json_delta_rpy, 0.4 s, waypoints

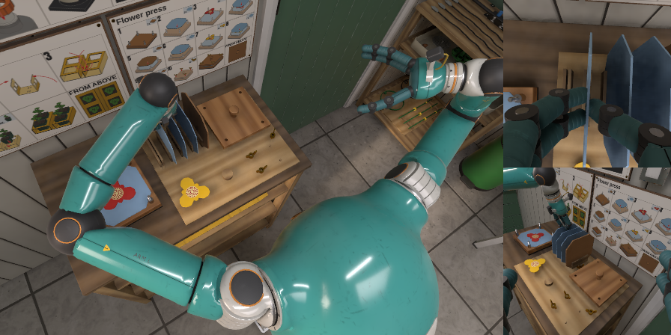R 317 -218 390, 66 67 -34, 74 -65 15, 126, tips 0 -75 146, 12 74 147, -12 74 147. L 585 186 165, 37 0 -93, 0 -100 0, 0, tips 0 7 145, 12 -6 146, -12 -6 146. Base. Camera 83 292 892, 32 -31 -89, -54 -84 10

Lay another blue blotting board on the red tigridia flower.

{"left": {"position": {"x": -5.0, "y": 0.5, "z": 48.8}, "rotation": {"roll": -0.1, "pitch": 0.0, "yaw": 0.0}, "thumb": {"thumb_x": 0.0, "thumb_y": -22.3, "thumb_z": -13.7}, "index": {"index_x": 0.0, "index_y": 18.7, "index_z": -9.9}, "middle": {"middle_x": 0.0, "middle_y": 17.6, "middle_z": -9.1}}, "base": {"forward": -0.2, "left": 0.1, "turn_left": 0.0}}
